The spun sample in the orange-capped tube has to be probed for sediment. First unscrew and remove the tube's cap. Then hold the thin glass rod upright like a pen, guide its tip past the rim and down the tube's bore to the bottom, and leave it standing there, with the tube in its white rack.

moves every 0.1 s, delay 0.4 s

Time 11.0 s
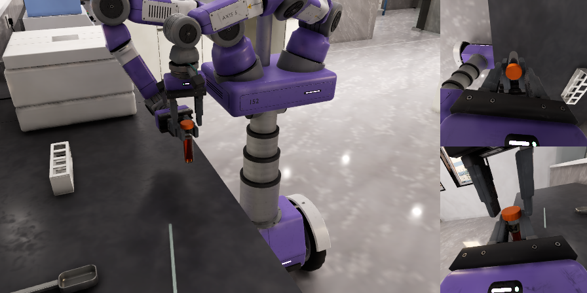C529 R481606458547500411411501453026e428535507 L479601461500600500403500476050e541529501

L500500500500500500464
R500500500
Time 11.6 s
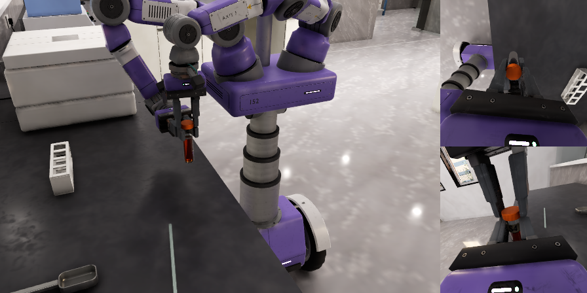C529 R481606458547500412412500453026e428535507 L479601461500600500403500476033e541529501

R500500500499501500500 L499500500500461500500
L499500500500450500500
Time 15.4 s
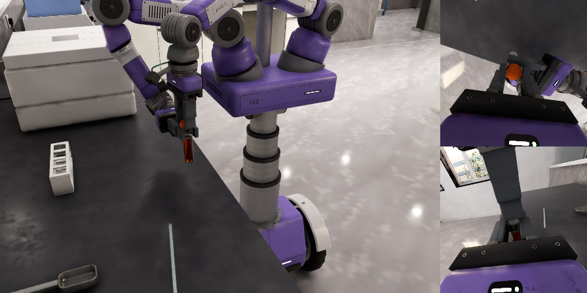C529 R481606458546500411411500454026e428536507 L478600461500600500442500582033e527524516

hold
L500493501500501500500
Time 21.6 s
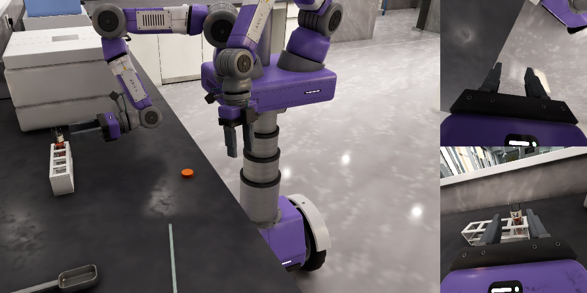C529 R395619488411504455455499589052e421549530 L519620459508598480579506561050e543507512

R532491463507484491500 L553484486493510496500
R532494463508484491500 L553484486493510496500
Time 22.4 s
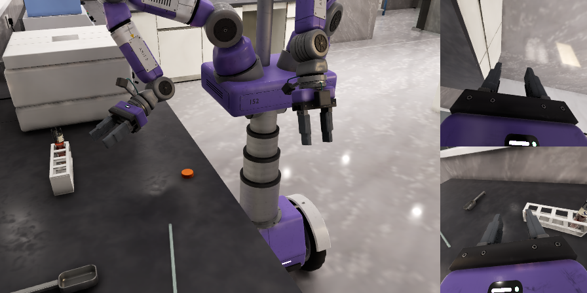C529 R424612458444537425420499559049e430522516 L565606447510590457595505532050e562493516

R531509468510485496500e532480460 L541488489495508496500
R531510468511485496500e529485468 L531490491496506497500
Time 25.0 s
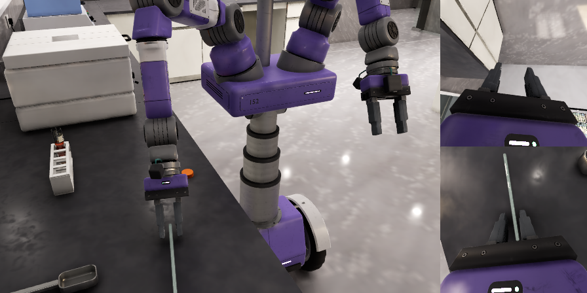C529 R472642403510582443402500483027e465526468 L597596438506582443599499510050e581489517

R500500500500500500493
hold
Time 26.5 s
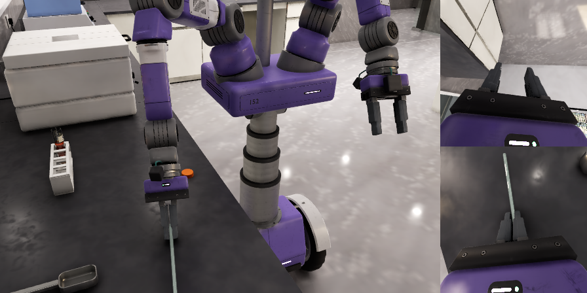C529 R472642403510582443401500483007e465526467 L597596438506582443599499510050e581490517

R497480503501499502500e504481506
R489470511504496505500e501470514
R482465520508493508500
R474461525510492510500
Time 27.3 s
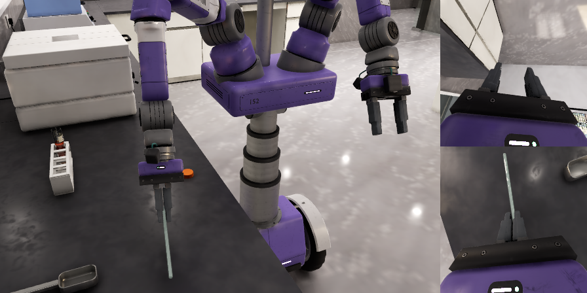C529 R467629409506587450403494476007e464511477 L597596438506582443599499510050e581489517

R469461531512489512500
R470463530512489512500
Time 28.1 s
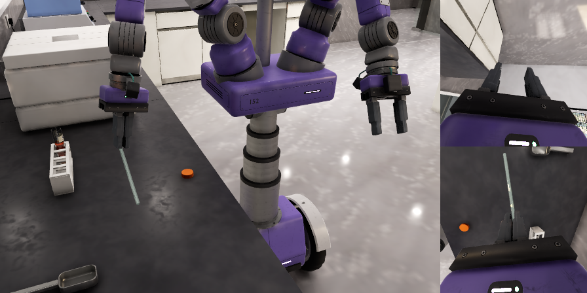C529 R441596434483596480421474444007e461490504 L597596438506582443599499510050e581489517

R468482529512490512500
R468484529512490512500
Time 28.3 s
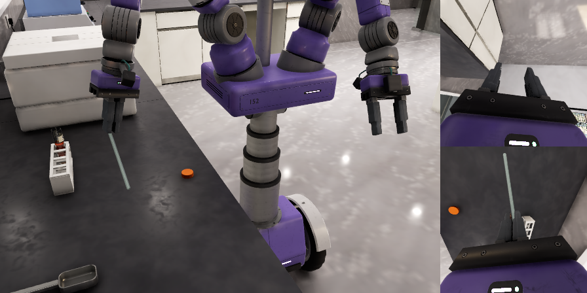C529 R434590440476596487428473436007e464487507 L597596438506582443599499510050e581489517

R468486529511490513500
R469488529511490513500
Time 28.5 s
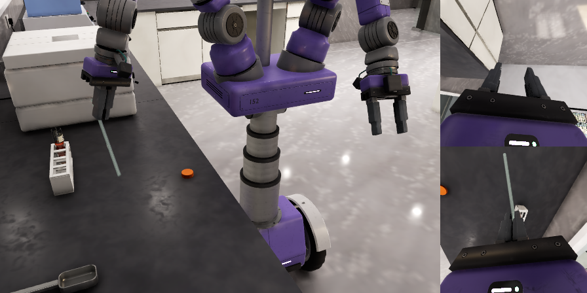C529 R427585447468594493436473428007e465485510 L597596438506582443599499510050e581489517

R469489528512491512500
R469491528512491512500
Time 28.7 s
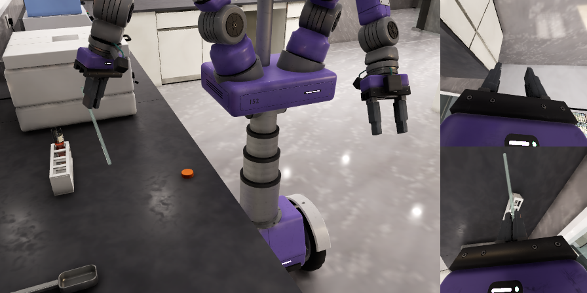C529 R420581453460592498444474421007e467484512 L597596438506582443599499510050e581489517

R468493528511490513500
R469494528511490513500
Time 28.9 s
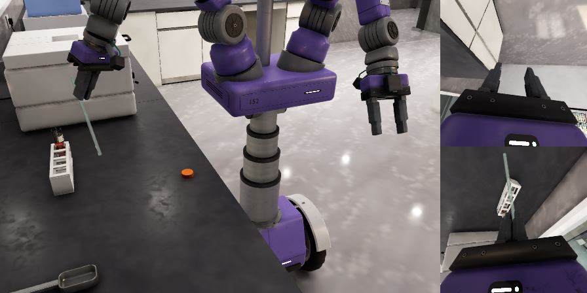C529 R414578459451587502453476415007e468483514 L597596438506582443599499510050e581489517

R469494528512490512500
R469496527511490512500
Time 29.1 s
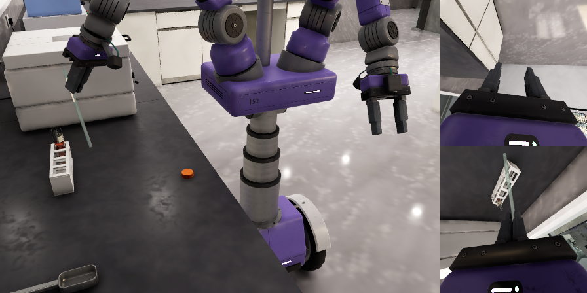C529 R407576465444582506460480410007e468482515 L597596438506582443599499510050e581489517

R471497525511490511500
R476500521509492510500
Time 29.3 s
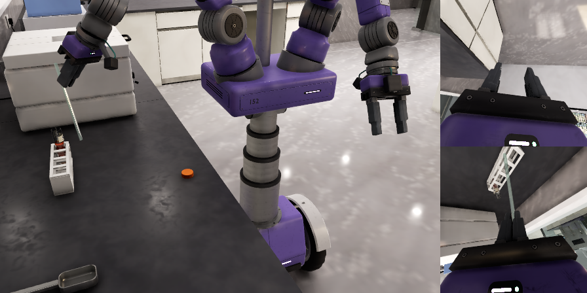C529 R400575471435576508469484406007e468482516 L597596438506582443599499510050e581489517

R482502516507494508500
R489507509504497505500
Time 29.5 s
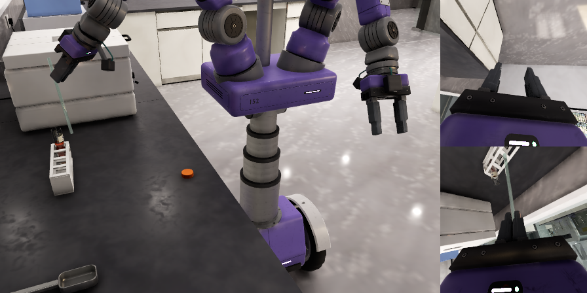C529 R393573477428569509478490403007e468482516 L597596438506582443599499510050e581489517

R496510503
R500508501
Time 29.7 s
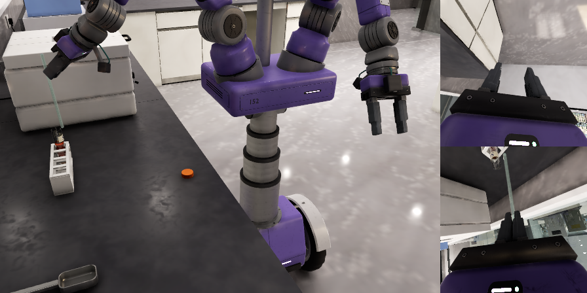C529 R387573483422562509485496401007e467483516 L597596438506582443599499510050e581489517

hold
hold
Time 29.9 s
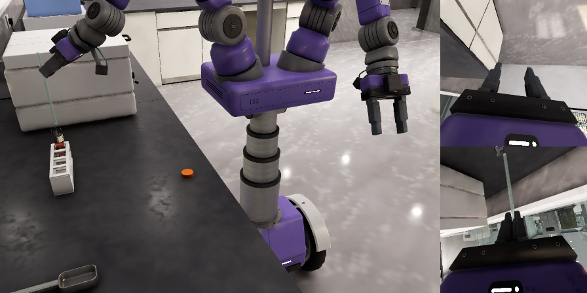C529 R384574486419558509489500401007e465484516 L597596438506582443599499510050e581489517

hold
R500504501
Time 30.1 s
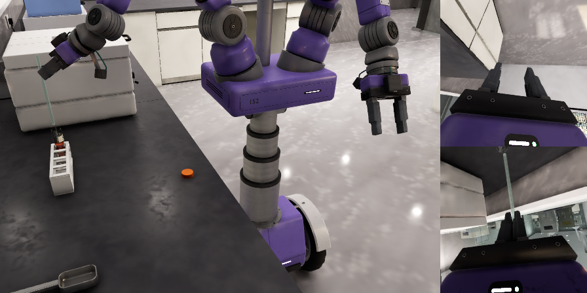C529 R383576486419557509489500401007e464485515 L597596438506582443599499510050e581489517

R500509502
R499513502
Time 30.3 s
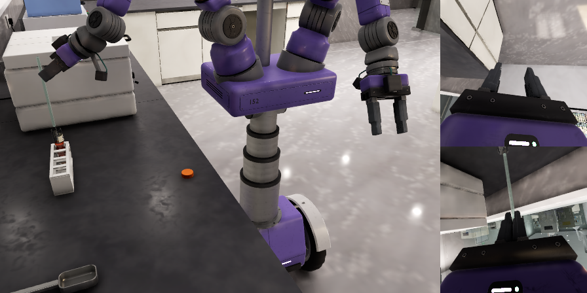C529 R383577486418557509489500401007e464485515 L597596438506582443599499510050e581489517

R499516501
R500520500
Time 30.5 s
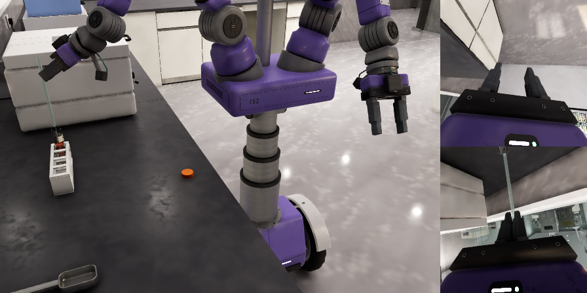C529 R383577486418557509489500401007e464485515 L597596438506582443599499510050e581489517

R501525500
R500527500
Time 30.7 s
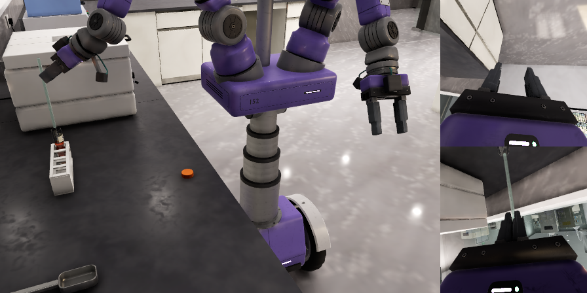C529 R383579487418557509489500401007e462486514 L597596438506582443599499510050e581489517

R500528500
R500529500
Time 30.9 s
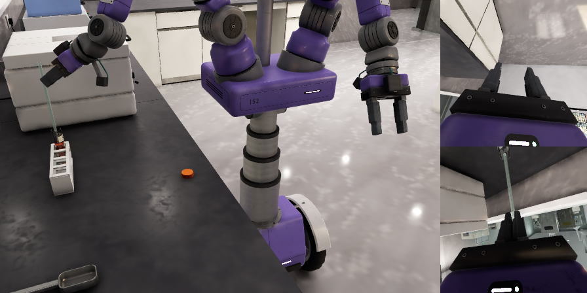C529 R383583487418557509489500401007e460488512 L597596438506582443599499510050e581489517

R500528500e482519493
R500525500
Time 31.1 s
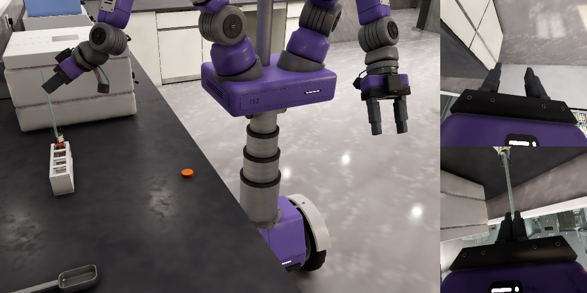C529 R383588487418557509489500401007e456491509 L597596438506582443599499510050e581489517

R500521500
R500515500
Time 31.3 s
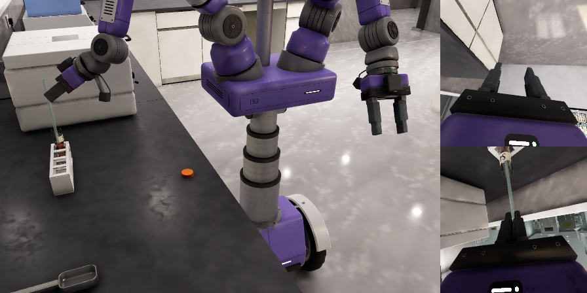C529 R383594487418557509489500401007e453495507 L597596438506582443599499510050e581489517

R500510500
hold
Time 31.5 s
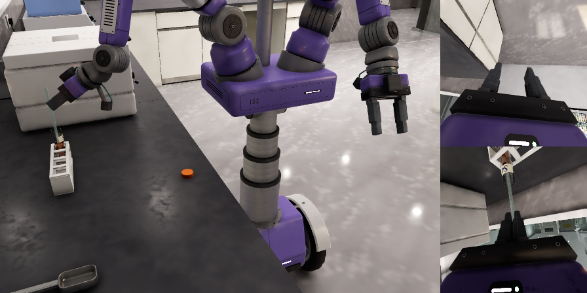C529 R383600487419557509489500401007e449499506 L597596438506582443599499510050e581490517

hold
hold
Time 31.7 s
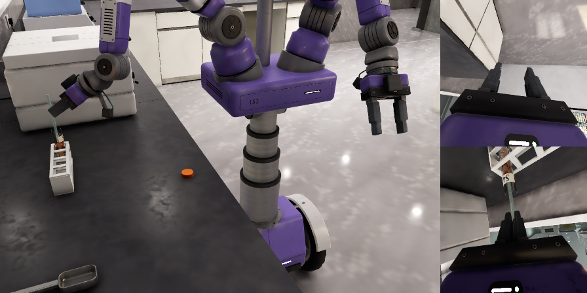C529 R383605487418557509489500401007e447502504 L597596438506582443599499510050e581490517

hold
R500501500
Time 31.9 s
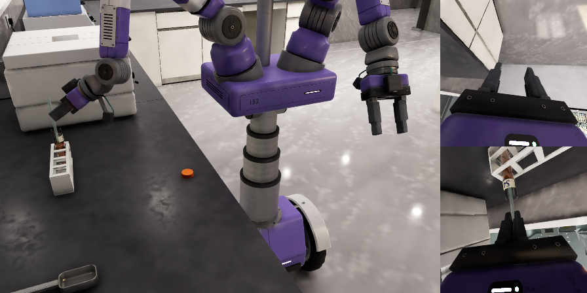C529 R383606487418557509489500401007e447503504 L597596438506582443599499510050e581490517

R500502500500499500540
R501502500500500500540
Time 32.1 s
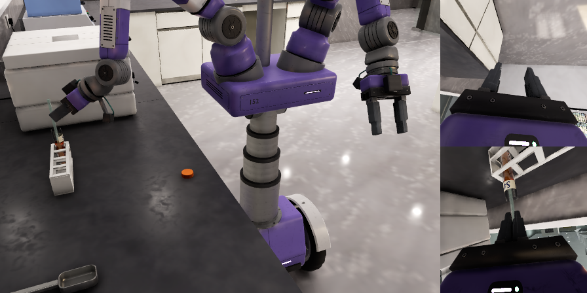C529 R383606487418557509489500401007e447503504 L597596438506582443599499510050e581490517

R501502500500500499540
R500502500500500499540
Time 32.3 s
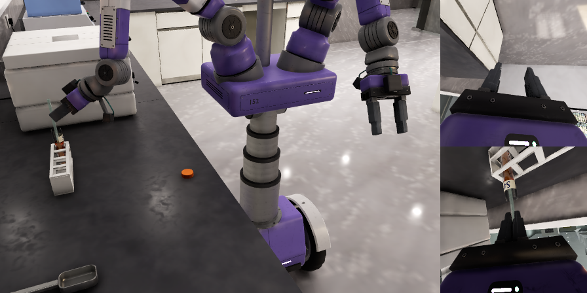C529 R383606487419557509489500401007e447503504 L597596438506582443599499510050e581490517

R500502500500500499540
R500501500500500500533
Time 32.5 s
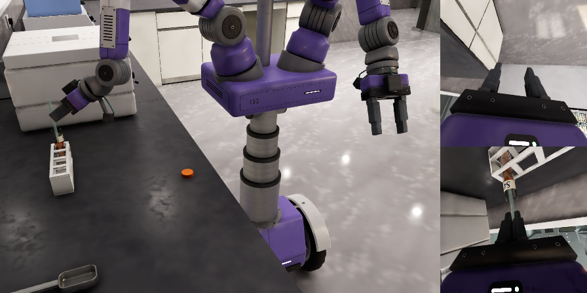C529 R383606487418557508490500401007e446503504 L597596438506582443599499510050e581490517

hold
hold
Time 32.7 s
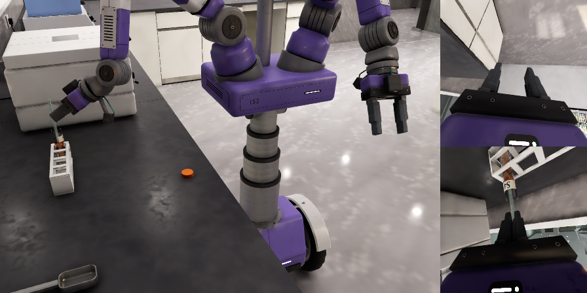C529 R383606487419557508489500401010e446503504 L597596438506582443599499510050e581490517

R501499499
R507494499
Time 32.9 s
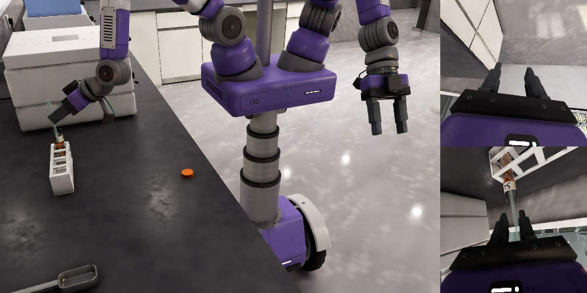C529 R383607487419558509489500401039e446503504 L597596438506582443599499510050e581490517

R516488498
R526481497
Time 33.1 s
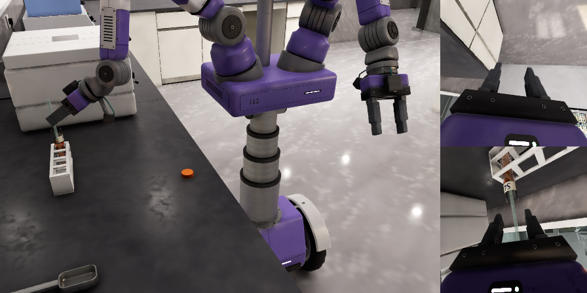C529 R383607487419557508489500401047e446503504 L597596438506582443599499510050e581490517

R534477496
R535476497
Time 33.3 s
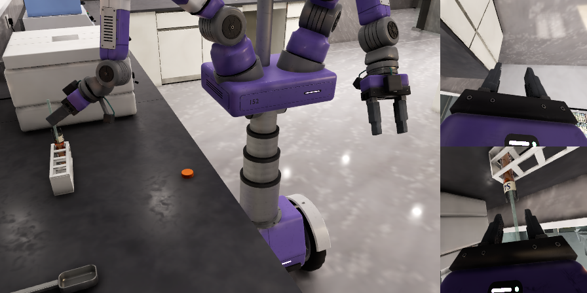C529 R384607487419558508489500401051e447502504 L597596438506582443599499510050e581490517

R533477497
R526482497
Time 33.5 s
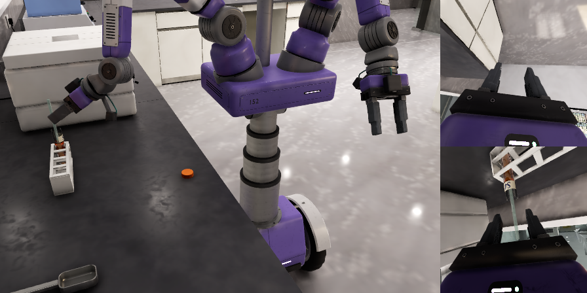C529 R388603486419557508490500401051e451498505 L597596438506582443599499510050e581490517

R517488498
R508494499
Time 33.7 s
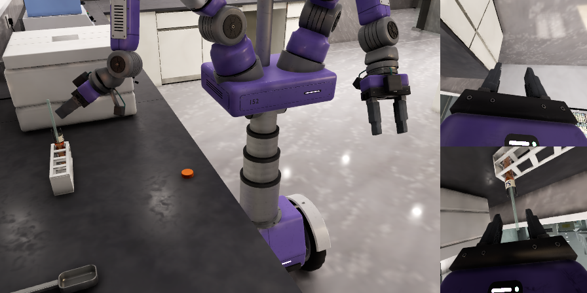C529 R396598485419557508490500401051e456493506 L597596438506582443599499510050e581490517

hold
R500500500
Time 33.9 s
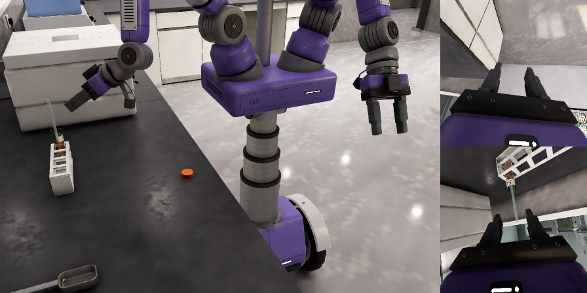C529 R402593485419557508490500401051e460490508 L597596438506582443599499510050e581490517

hold
hold
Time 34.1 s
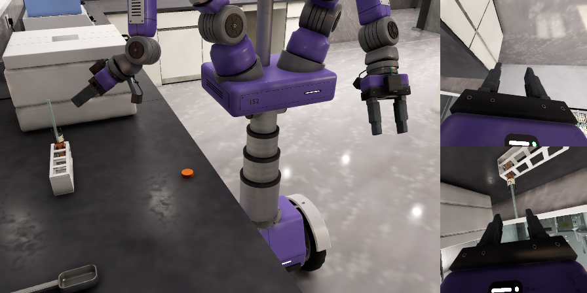C529 R405591484419557508490500401051e461489508 L597596438506582443599499510050e581490517

hold
hold
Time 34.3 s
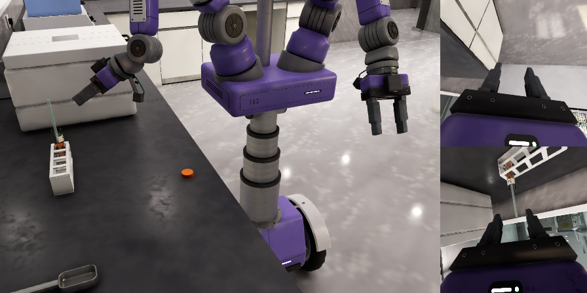C529 R406591484419557508490500401051e461488508 L597596438506582443599499510050e581490517

hold
hold
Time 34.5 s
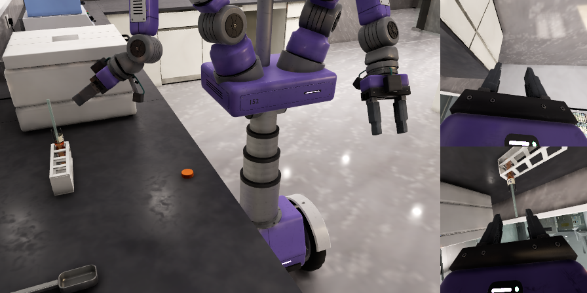C529 R406591484419557508490500401051e461488508 L597596438506582443599499510050e581490517

hold
hold
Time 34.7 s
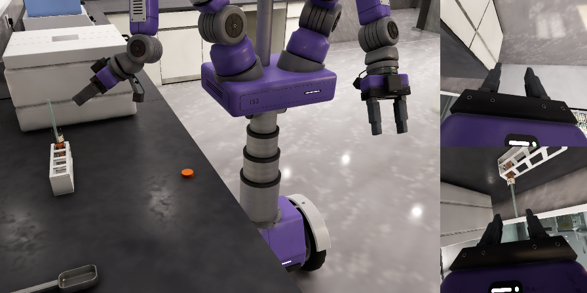C529 R406591484419557508490500401051e461489508 L597596438506582443599499510050e581490517

hold
hold
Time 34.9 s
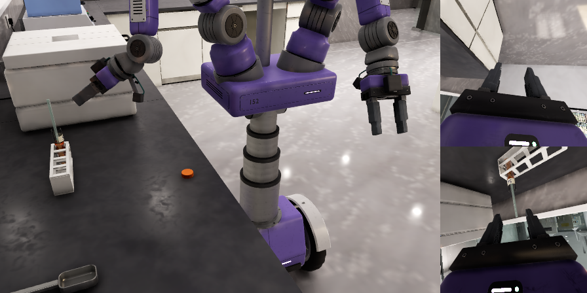C529 R406591484419557508490500401051e461489508 L597596438506582443599499510050e581490517

hold
hold
